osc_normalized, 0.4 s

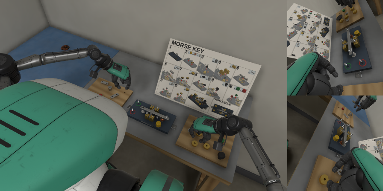R 431 -240 77, 0 0 -100, 23 97 0, 10, tips 16 29 124, 15 65 125, 6 43 74, -10 40 66, -21 39 59. L 506 160 122, 4 0 -100, -35 94 -1, 10, tips 15 -29 125, 15 -64 125, 6 -44 74, -10 -40 66, -21 -39 60. Base. Camera -45 -220 849, 58 28 -77, 44 -90 1

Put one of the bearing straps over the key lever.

[0.000, 0.000, 0.000, 0.000, 0.000, 0.000, 0.78, 0.000, 0.000, 0.000, 0.000, 0.000, 0.000, 0.000, 0.000, 0.000, 0.000, 0.000, 0.000, 0.000, 0.000, 0.000, 0.013, 0.181, 0.001, -0.015, 0.015, 0.414, 0.82, 0.000, 0.000, 0.000, 0.000, 0.000, 0.000, 0.000, 0.000, 0.000, 0.000, 0.000, 0.000, 0.000, 0.000, 0.000, 0.000, 0.000, 0.000]
